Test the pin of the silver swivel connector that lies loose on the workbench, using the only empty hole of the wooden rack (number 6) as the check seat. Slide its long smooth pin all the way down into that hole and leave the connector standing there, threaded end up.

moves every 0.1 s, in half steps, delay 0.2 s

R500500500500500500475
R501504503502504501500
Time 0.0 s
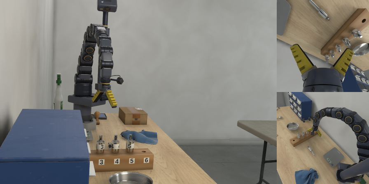C509 R463570613499600500571501430088e451492650

R504508504501510503500
R510512507501520507500
R515518510504530511500
R518524513504544513500
R520528514504556518500
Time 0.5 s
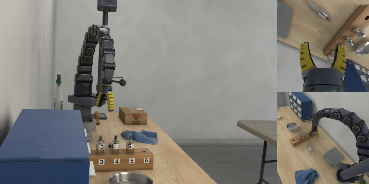C509 R465572615495600501563504422064e453493650

R521530515505562521500
R519532516507564521500
R517530515507566521500
R516530513505568521500
R514530512505568521500
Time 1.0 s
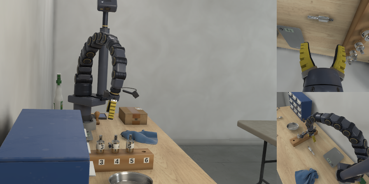C509 R470580619480597514511516402064e464502648

R513530511507568521500
R510532512507568521500
R511534510506566523500
R511536510506566523500
R509538509505568521500
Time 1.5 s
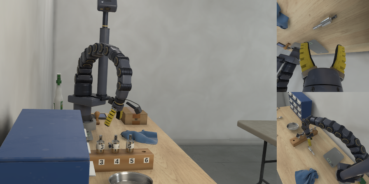C509 R474588622476591534447517417064e467514640

R507540508505564521500
R505540507505560521500
R504538504505552516500
R501536503503540513500
R501530503502526510500
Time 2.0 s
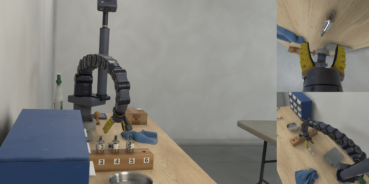C509 R476598624482585550410506458064e466528632

R502520501502514505500
R500512500500506500500
hold
hold
R500502500500500500500
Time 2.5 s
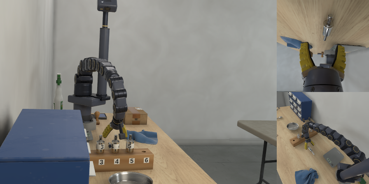C509 R477605624489583555402500479064e465535630

R496512500502500501500
R491524500504500502496
R488536501508500502500
R487546503510500503500
R489546504510500503496
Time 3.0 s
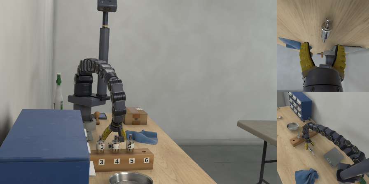C509 R476609624488581557402500480062e464538629

R493540505508500502494
R496534503504500500500
R496530503502500501495
R498520504
R500510500
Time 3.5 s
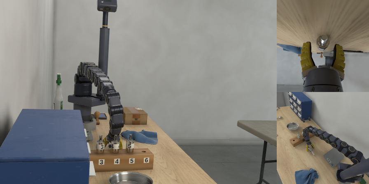C509 R474620625487577563402500479055e463552627

R501504498
hold
R500500500500500500460
R500500500500500500460
R496502500500500500460
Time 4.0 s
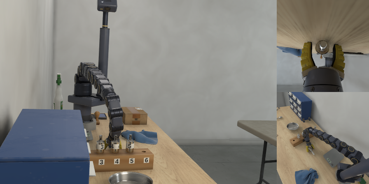C509 R474622626487577563402500479051e463555627

R496504500500500500474
R497504501
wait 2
R497496501
R500484500497500501500
R505462494490500497500
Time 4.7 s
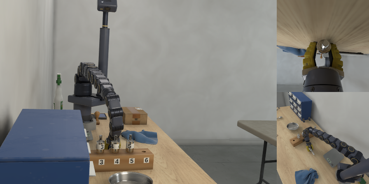C509 R474621625487577563402501479029e463554627

R513444488482498496500
R523428476473496491500
R535420466463496488500
R545424455457496487500
R550430449455496487500
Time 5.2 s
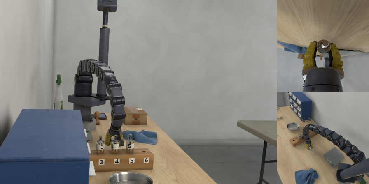C509 R476610623489585551403501478028e464538630

R554438446455496487500
R555446445455496487500
R556452441453494487500
R556460441453494487500
R557466439454496486500
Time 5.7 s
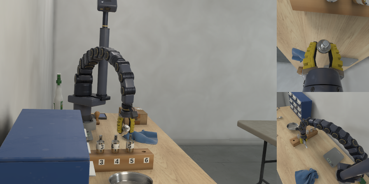C509 R488594610498599515403502474028e469518638

R557472439454496486500
R555484440455496487500
R548496444457496487500
R536508455469496491500
R522516469482498496500
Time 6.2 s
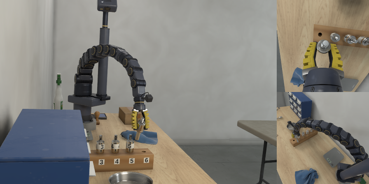C509 R503585594510595471405501469028e474516644

R512516481492500498500
R504510491496500498500
R500504496
hold
hold
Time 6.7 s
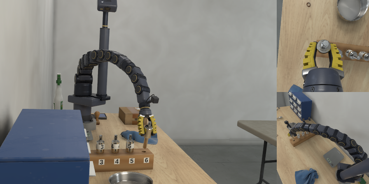C509 R511589584517587453406500467028e477523642

hold
R498500499
R498504499499500502500
R497508501498498504500
R497510501498498504500
R498510499
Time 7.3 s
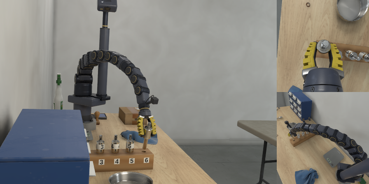C509 R510589584516586452406499467028e476524642

R500508500
R499508502
R498506504492500498500
R498504508483500494500
R496502512481500493500
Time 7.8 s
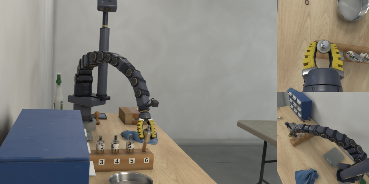C509 R510592584515586452406498466028e477526642

R498498513483500494500
R499500511485500495500
R501500512485500495500e502506523
R499502511487500494500e499510524
R499502511487500494500e491518522
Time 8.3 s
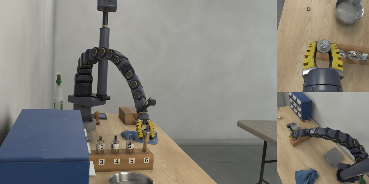C509 R509593586520577440406497466029e477525648

R499504511487500494500e487524522
R497506510489500495500e486524520
R497508510491500496500e486524515
R500508509494500495500e488520510
R502508505e496512504
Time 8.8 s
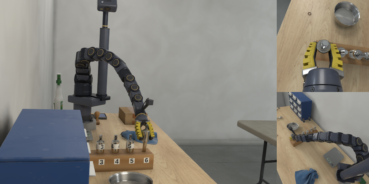C509 R508595589523567429406496467029e475530654

R503510504e501508498
R502510501501500498500e502508496
R501510503e502506496
R501510503e502506496
R501512503e502508496
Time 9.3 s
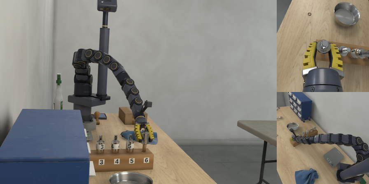C509 R508597590524564427406497467028e473534655

R502512501e502508496
R501512503e502508496
R501510503e502508496
R503512504e504508497
R501512503e504508497
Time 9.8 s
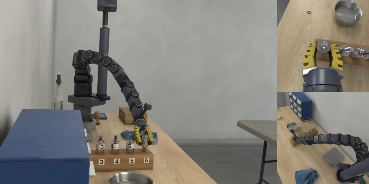C509 R508600590524564427406497467028e473536654

R501510503e504506497
R502510501e504506497
R504510502
R501510503
R501512503
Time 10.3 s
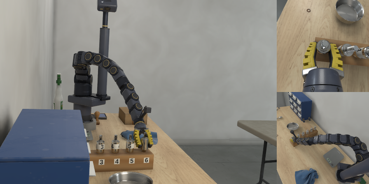C509 R508603590524564427406498467028e473538653

R501512503e506508496
R501510503
hold
hold
R500498500500500500500
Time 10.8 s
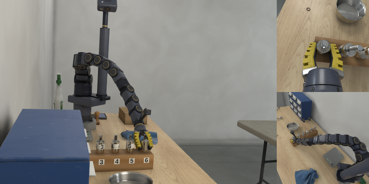C509 R508605589524564427406498467029e473539653

hold
hold
hold
R500498500
hold
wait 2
